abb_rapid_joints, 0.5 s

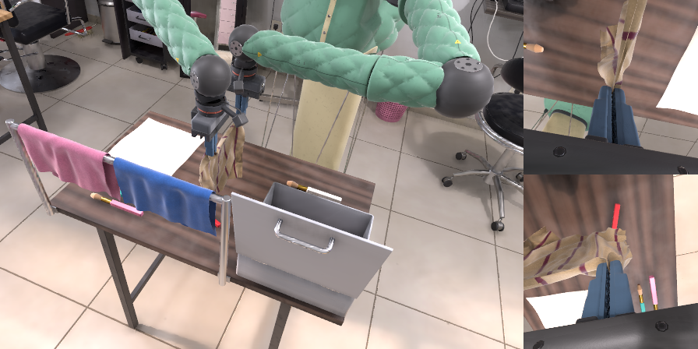R joints 95 17 -106 91 94 -75 -33, 785 92 1022, 0 0 -100, 96 28 0, 2. L joints 87 36 -98 123 81 -83 104, 602 41 1019, 1 0 -100, 28 -96 0, 2. Torso joints 781. Camera 1330 587 1653, -62 -38 -69, -60 80 10
T_ROB_R: MoveAbsJ [94.5,16.6,-105.8,91.1,93.8,-75.1,-32.9], vmax, fine, tool0;
T_ROB_R: g_MoveTo 2.0;
T_ROB_L: MoveAbsJ [86.6,36.1,-97.8,122.8,81.2,-83.5,103.8], vmax, fine, tool0;
T_ROB_L: g_MoveTo 1.8;
Set_torso [780.7];

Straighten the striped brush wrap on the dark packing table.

T_ROB_R: MoveAbsJ [96.7,17.6,-105.2,93.7,95.4,-76.2,-31.7], vmax, fine, tool0;
T_ROB_R: g_MoveTo 2.9;
T_ROB_L: MoveAbsJ [88.8,35.6,-96.7,126.0,84.2,-84.9,107.0], vmax, fine, tool0;
T_ROB_L: g_MoveTo 3.4;
Set_torso [779.2];
